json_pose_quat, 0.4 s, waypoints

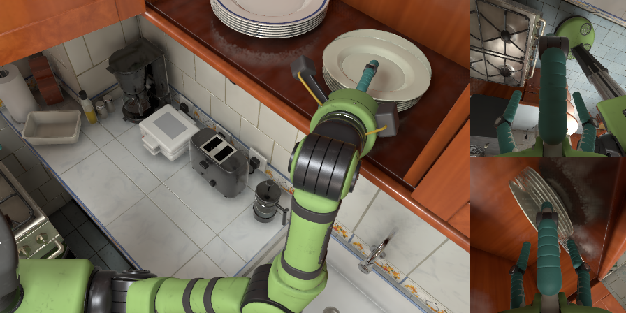R 281 -593 883, 83 -44 -34, -30 15 -94, 74. L 404 214 485, 0 0 -100, 0 -100 0, 102. Camera -157 -382 1330, 57 -3 -82, -1 -100 3
{"right": {"position": [0.281, -0.593, 0.883], "rotation": [0.296, -0.424, 0.700, -0.493], "gripper": 0.074}, "left": {"position": [0.404, 0.214, 0.485], "rotation": [0.001, 1.000, 0.000, 0.000], "gripper": 0.102}}

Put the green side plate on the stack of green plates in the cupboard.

{"right": {"position": [0.280, -0.594, 0.894], "gripper": 0.100}, "left": {"position": [0.404, 0.213, 0.485]}}
